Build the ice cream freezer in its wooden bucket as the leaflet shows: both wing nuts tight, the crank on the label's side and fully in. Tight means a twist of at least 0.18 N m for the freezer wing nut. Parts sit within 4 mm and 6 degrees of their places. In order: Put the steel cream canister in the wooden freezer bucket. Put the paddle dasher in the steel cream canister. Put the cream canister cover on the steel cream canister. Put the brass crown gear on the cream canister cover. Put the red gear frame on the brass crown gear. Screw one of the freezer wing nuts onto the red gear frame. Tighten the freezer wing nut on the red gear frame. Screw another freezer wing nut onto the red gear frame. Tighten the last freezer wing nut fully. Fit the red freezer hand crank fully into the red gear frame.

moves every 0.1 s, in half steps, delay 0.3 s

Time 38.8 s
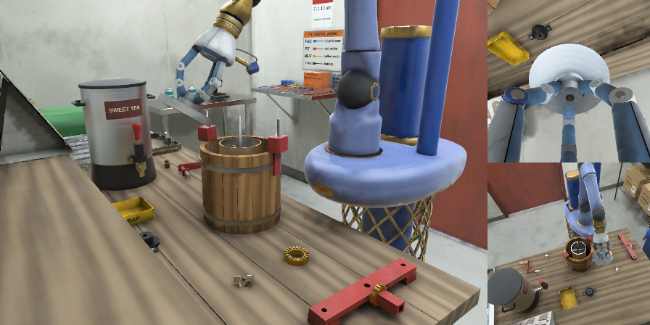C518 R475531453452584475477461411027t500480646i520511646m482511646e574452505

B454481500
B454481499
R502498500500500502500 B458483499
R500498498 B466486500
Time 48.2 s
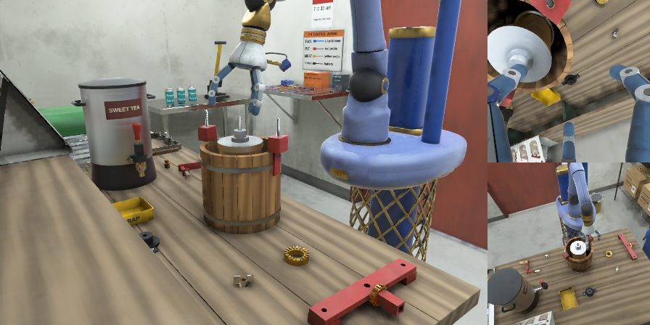C518 R500543469474595482455471415118t500433647i557534647m442534647e581454523

R534582429484506500500
R537592441490506496500
R541596451494506492500
R545600459500504488500
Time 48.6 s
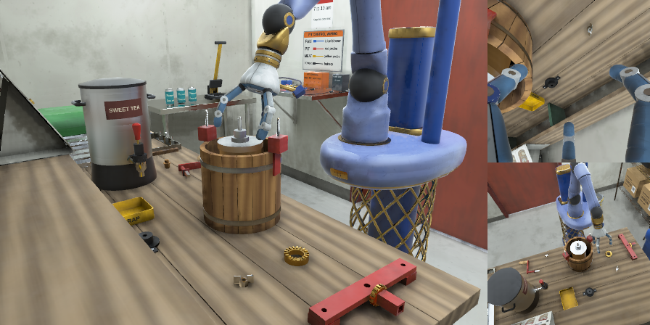C518 R506558453470591472452461421118t500433647i557534647m442534647e578456515

R545600467506504484500
R547602475510504480500
R549602479515504478500
R548602485521502478500e476556423
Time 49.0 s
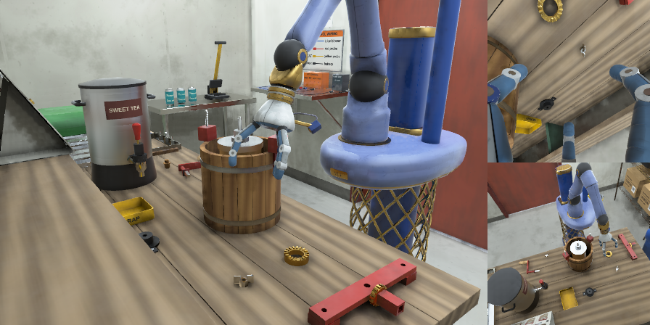C518 R514576445476594474447465423118t500433647i557534647m442534647e572462503

R546600491523502479500e480562422
R542592495523502479500
R534580499522502481500
R522558501516502488500
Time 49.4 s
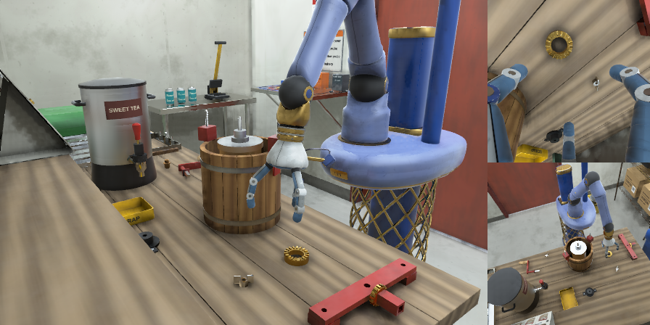C518 R524597442490599488441484421118t500433647i557534647m442534647e567473488

R512536500508500494500
R504516500
R500506500500500498500
R500500500
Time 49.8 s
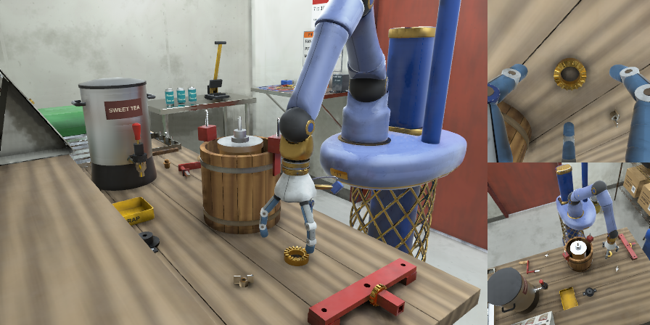C518 R530611442500600500440500420118t500433647i557534647m442534647e564483478

R500498500500500500500
R500500500t500504500i499499500m502499500
R502510498t500510500i494496500m507496500
R504520494t500512500i491494500m510494500
R504536494i491494500m510494500
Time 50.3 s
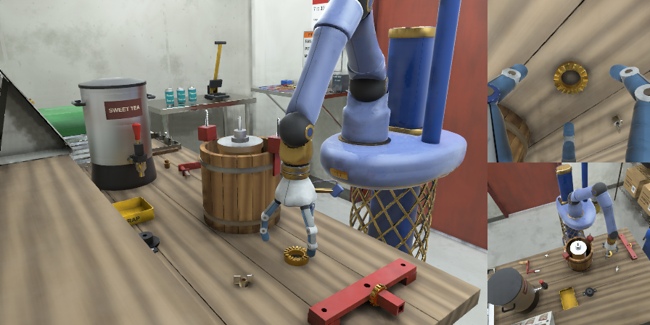C518 R530611442500600500440500420118t500433647i557534647m442534647e564484478

R502546498t500505500i491494500m510494500
R500540500t500503500i490494500m510494500
R500526500t500504500i490494500m510494500
R500512500500500502500t500506500i490494500m510494500
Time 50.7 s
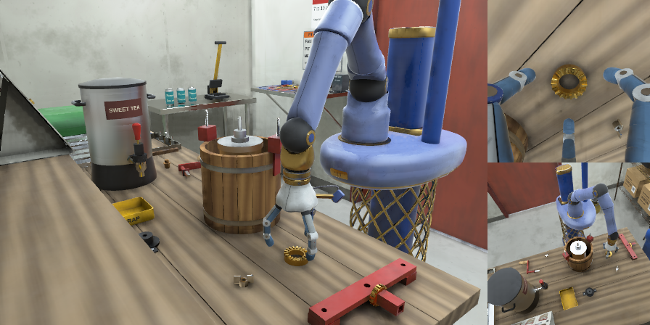C518 R531617441501600500440500420094t500445647i548528647m452528647e562488475

Rt500508500i489494500m510494500
Rt500511500i489494500m511494500
Rt500512500i494497500m505497500
Rt500512500i499500500m505497500
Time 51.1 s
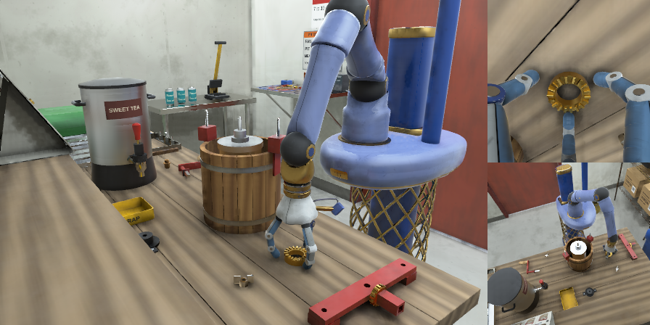C518 R530622441500600500440500420072t500451647i537521647m464521647e561491474

Rt500503499i497499499m502499499
Rt500504498i489494496m510494496
Rt500512495i478487491m520488491
Rt500521493i471483486m528484486
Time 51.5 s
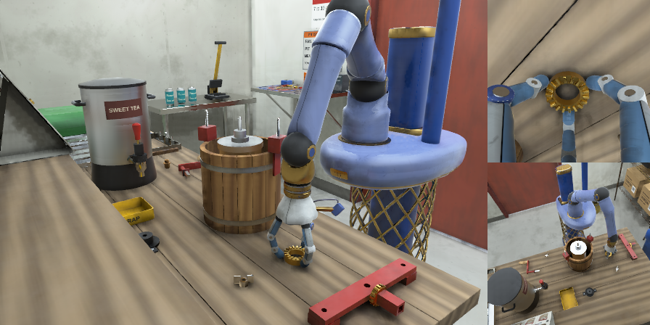C518 R530621441500600500440500420055t500463647i531518647m471517647e561491474

Ri473484487m527486487
R500496502
R500488502
R500476502498500500500
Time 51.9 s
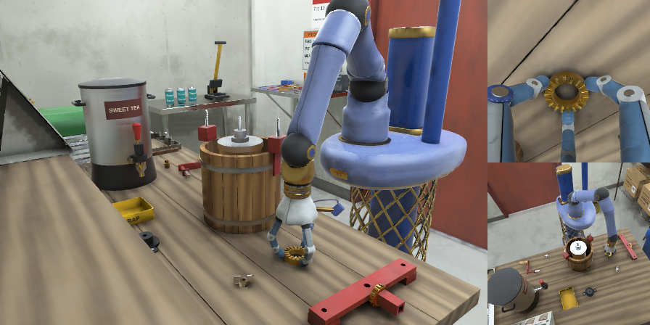C518 R530622441500600500440500420051t500463646i528516646m472515646e561491474

R490456504494502504500
R476436507488506510500
R466418511482510514500
R460408513480510514500
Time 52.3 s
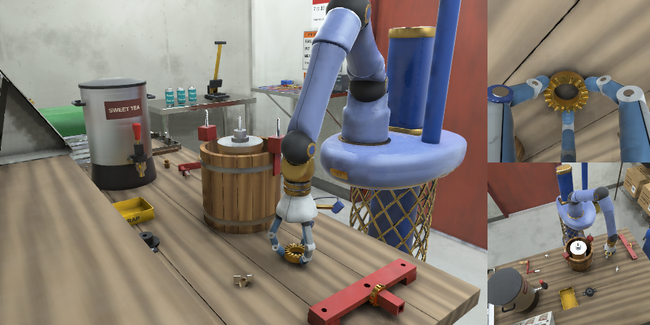C518 R530618441500600499440499420051t500463646i528516646m473515646e562487476

R460404515480510514500
R460402517482510516500
R461402521486510514500
R463400523488510512500
